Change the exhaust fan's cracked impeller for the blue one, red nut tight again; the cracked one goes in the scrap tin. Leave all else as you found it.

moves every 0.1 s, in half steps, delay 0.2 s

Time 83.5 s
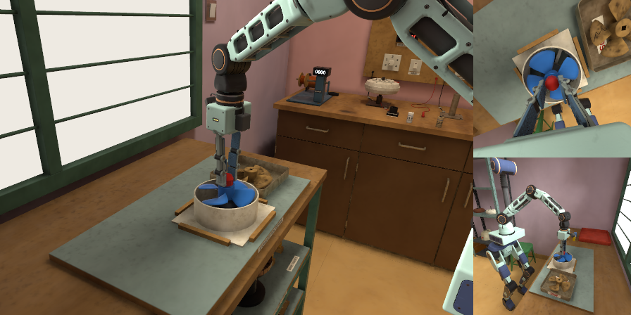C523 R497588443500600500564500577030e549481383

R501500502500482500512
R501500502500460500500
R500500500499434498500
R499500498499414498500
R500500500500402500500
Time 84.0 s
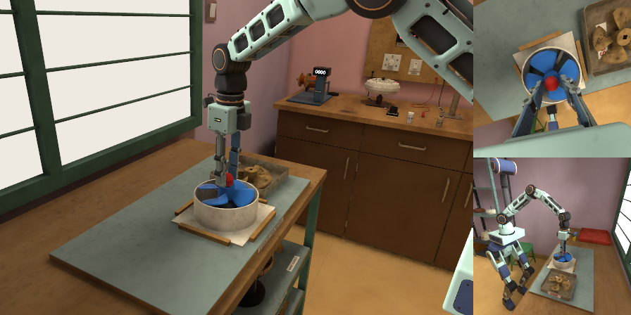C523 R497588443500600500540500591042e550481385

R500500500500398500500
R499500498500396500500
R500500500500394500500
R501500502500396500500
R500500500500394500500
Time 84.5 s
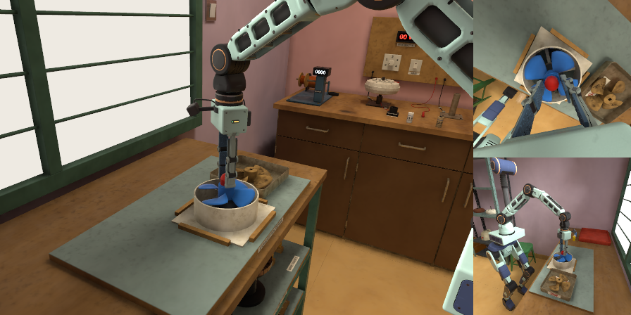C523 R497588443500600500448500585042e555478391

R499500498500396500500
R502500499500396500500
R500500500500396500500
R500500500499394498500
R500500500499394498500
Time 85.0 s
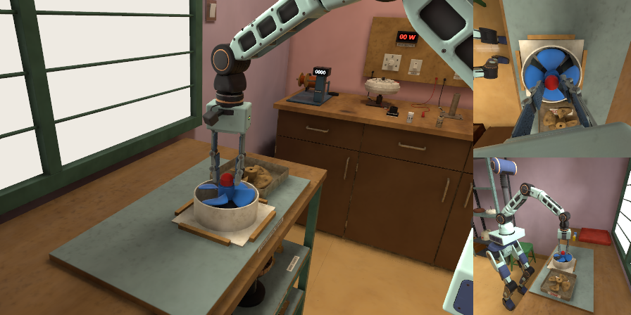C523 R497588443500600501400500503042e560476398

R500500500500396500500
R500500500500396500500
R500500500500394500500
R500502500500394500500
R500500500500396500500
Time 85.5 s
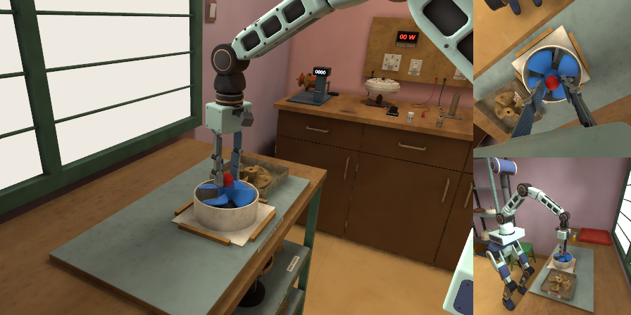C523 R497588443500600500445500417042e564476404

R500500500499396498500
R500500500499396498500
R500500500500396500500
R500500500500396500500
R502502499500394500500
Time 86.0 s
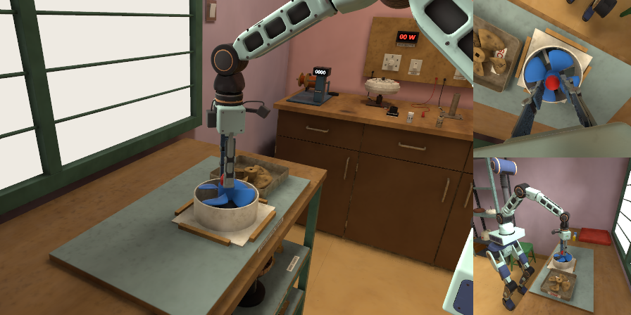C523 R497588443500600500539500408042e568478411

R500502500500394500500
R500500500500396500500
R500500500500394500500e518514533
R500500500500396500500
R501500502500396500500
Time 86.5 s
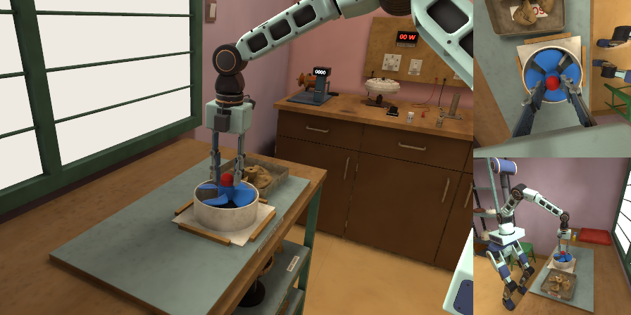C523 R497588443500600500599500484042e572480419

R500500500500394500500
R500500500500396500500
R500500500500400500500
R500500500500408500500
R500500500500428500500
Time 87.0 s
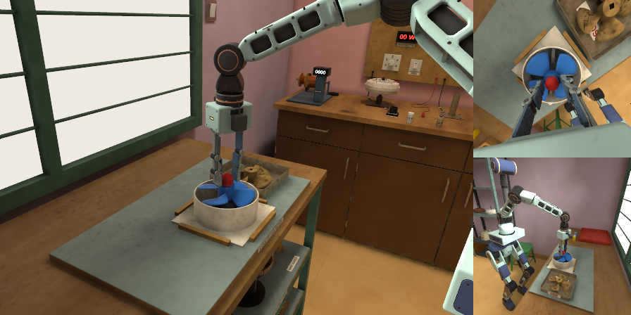C523 R497588443500600500568500573042e576484425

R500502500500454500483
R500500500500492500500
R500500500500528500500
R499500498500562500500
R500500500500586500500
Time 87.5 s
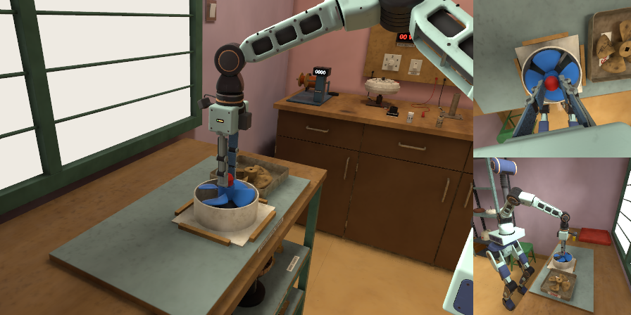C523 R497588443500600500546500589031e577486427

R500500500500598500500
R500500500500602500500
R500500500500604500492
R500500500500606500500
R500500500500606500500
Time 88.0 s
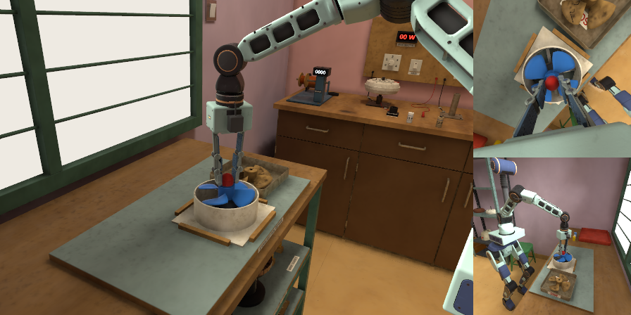C523 R497588443500600500598500518031e574481421

R498500501500606500500
R498500501500604500500
R498500501500604500500
R498500501500604500500
R498500501500606500500
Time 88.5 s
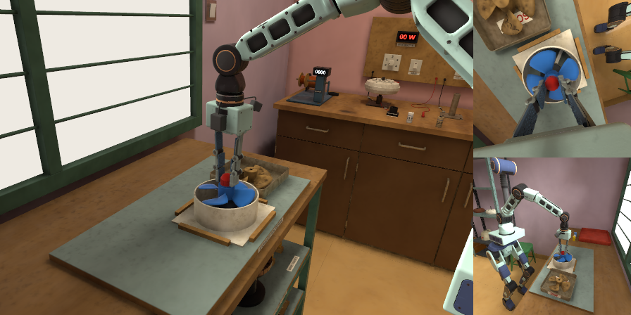C523 R497588443500600500569500427031e569478414

R498500501500604500500
R498500501500604500500
R498500501500606500500
R498500501500604500500
R498500501500606500500
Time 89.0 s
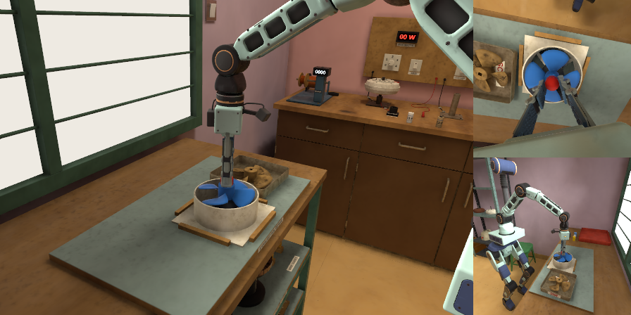C523 R497588443500600500476500403031e565477407

R499500503500606500490
R499500503500606500500
R499500503500606500500
R499500503500604500500e489502483
R499500503500606500500
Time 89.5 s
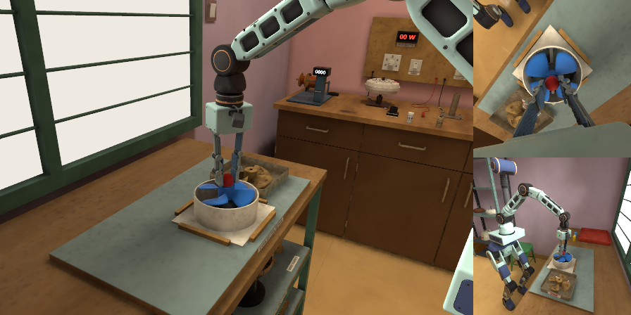C523 R497588443500600500405500467030e561477400

R499500503500606500500
R499500503500606500500
R499500503500604500500
R499500503502602499500
R499500503502596499500
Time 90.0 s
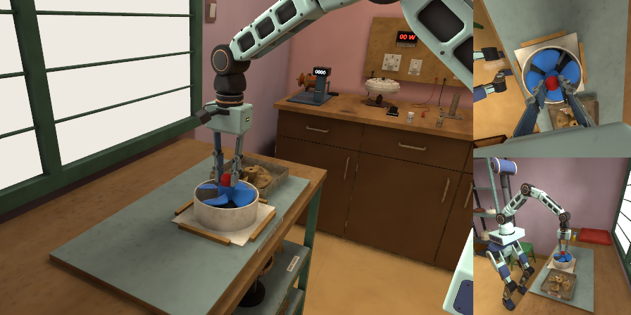C523 R497588443500600499421500562030e557478394

R499500503502586499500
R501500502502572499500
R501500502500558500500
R499500503500542500500
R499500503500530500500
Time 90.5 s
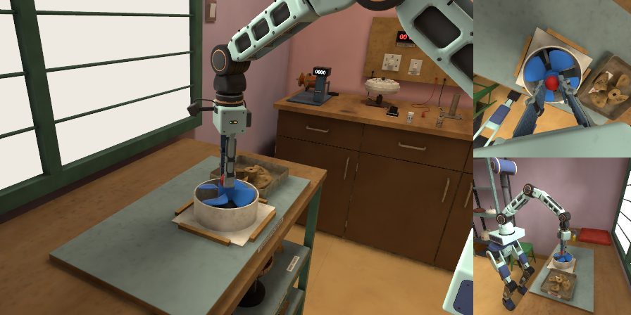C523 R497589443500600500484500599031e553479389

R499500503500516500500
hold
hold
R501500502502502499530
hold
hold
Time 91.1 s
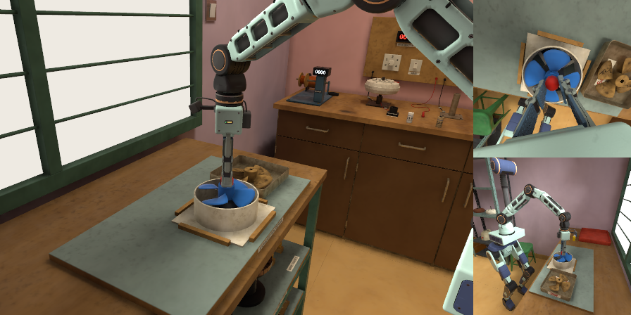C523 R497589443500600499497501600030e553479388

hold
hold
hold
R500492500
R500478500
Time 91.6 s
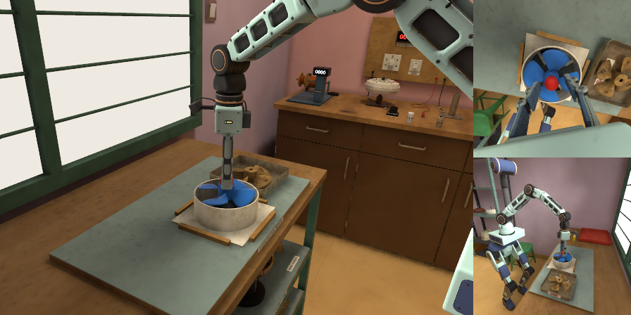C523 R497588443500600500498500600060e552479388

R503452496
R508426494
R524414486
R544418472
R553434463
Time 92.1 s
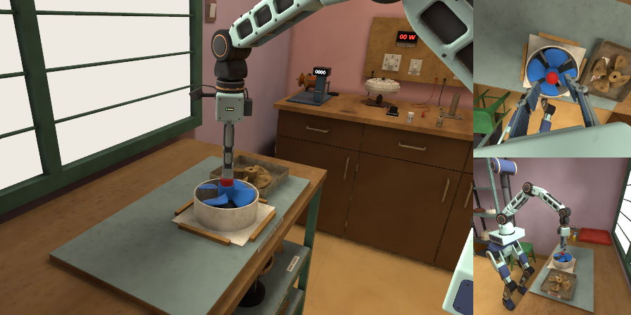C523 R498576442500600500498500600060e558472385

R550452466
R540470476
R526482485
R513490491
hold
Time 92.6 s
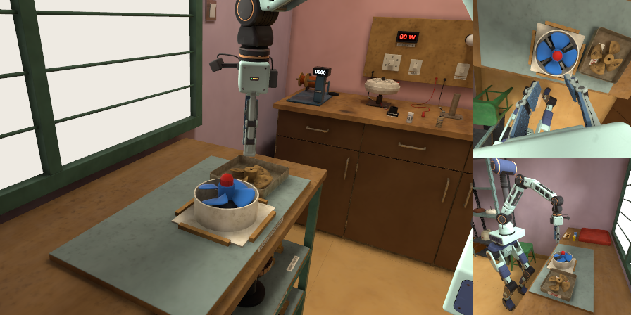C523 R511562434500600500498500600060e571461378

hold
hold
hold
hold
hold
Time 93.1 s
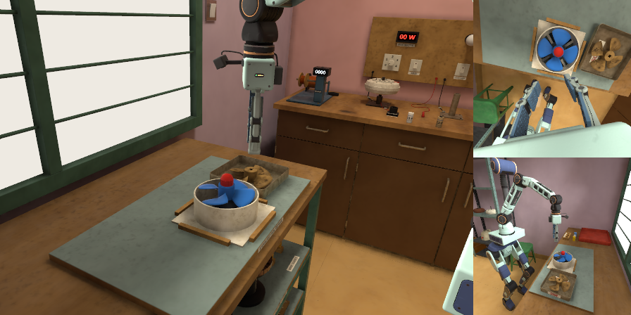C523 R512561434500600500498500600060e571460378

hold
hold
hold
hold
hold
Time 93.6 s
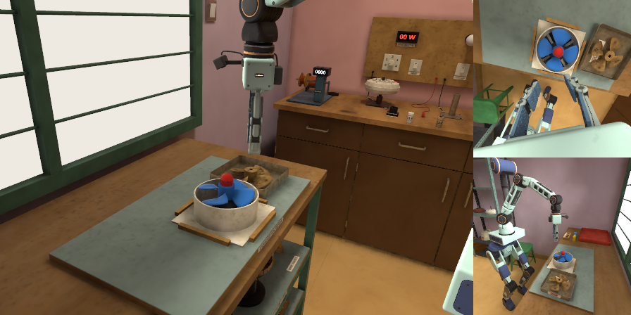C523 R512561434501600500498500600060e571461378

hold
hold
hold
hold
hold
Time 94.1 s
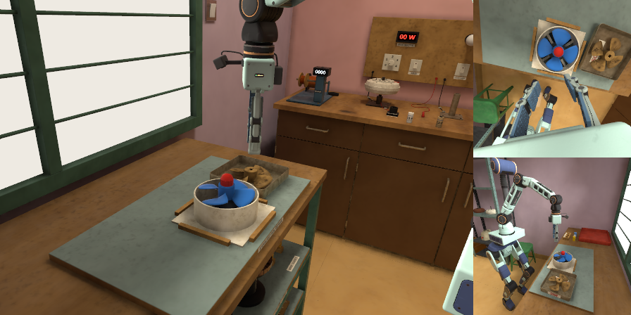C523 R512561434501600500498500600060e571461378

done
